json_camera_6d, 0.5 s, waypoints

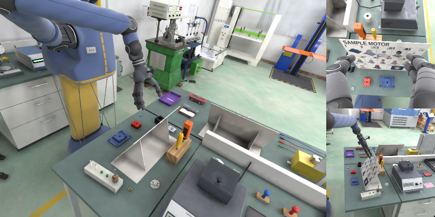R -66 -48 889, 28 90 32, -56 43 -71, 138, tips 0 -81 177, 15 79 179, -15 79 179. Base. Camera 826, 15 -81 -57
{"arm": {"position": [-0.066, -0.048, 0.889], "rotation": [0.782, -0.018, -0.623, -0.558, 0.426, -0.712], "gripper": 0.138, "thumb": [0.000, -0.081, 0.177], "index": [0.015, 0.079, 0.179], "middle": [-0.015, 0.079, 0.179]}, "base": [0.000, 0.000, 0.000]}

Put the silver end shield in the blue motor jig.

{"arm": {"position": [-0.015, -0.043, 1.027], "rotation": [0.759, 0.026, -0.650, -0.575, 0.495, -0.651], "gripper": 0.106, "thumb": [0.000, -0.068, 0.177], "index": [0.015, 0.059, 0.178], "middle": [-0.015, 0.059, 0.178]}, "base": [0.000, 0.000, 0.000]}
